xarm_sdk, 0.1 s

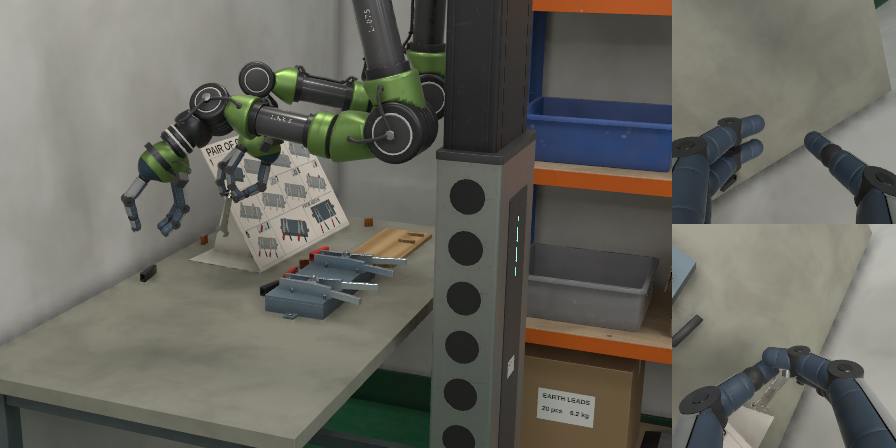R 406 5 1008, 32 45 -83, 67 51 53, 0, tips 0 -11 144, 12 -8 137, -12 15 146. L 411 295 1021, 25 6 -97, 60 78 20, 34, tips 0 26 146, 12 -25 147, -12 -25 147. Base. Camera -620 1828 1549, 39 -88 -28, -92 -40 0
right.set_servo_cartesian([406.1, 4.9, 1008.5, 147.3, -7.9, 132.5])
right.set_gripper_position(0)
right.move_thumb(0.0, -10.7, 143.5)
right.move_index(11.5, -8.1, 137.5)
right.move_middle(-11.5, 15.5, 146.3)
left.set_servo_cartesian([411.3, 295.0, 1020.9, 168.1, 9.3, 140.4])
left.set_gripper_position(229)
left.move_thumb(0.0, 26.2, 145.8)
left.move_index(11.5, -24.9, 147.0)
left.move_middle(-11.5, -24.9, 146.5)
base.move(0.0, 0.0, 0.0)

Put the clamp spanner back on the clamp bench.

right.set_servo_cartesian([423.1, 9.7, 1002.5, 151.1, 1.9, 147.8])
right.move_thumb(0.0, 12.1, 131.9)
right.move_index(11.5, -13.1, 133.7)
right.move_middle(-11.5, -23.1, 119.8)
left.set_servo_cartesian([411.3, 295.1, 1020.9, 168.1, 9.3, 140.4])
left.set_gripper_position(230)
left.move_thumb(0.0, 26.5, 145.7)
left.move_index(11.5, -24.6, 147.0)
left.move_middle(-11.5, -25.6, 146.9)
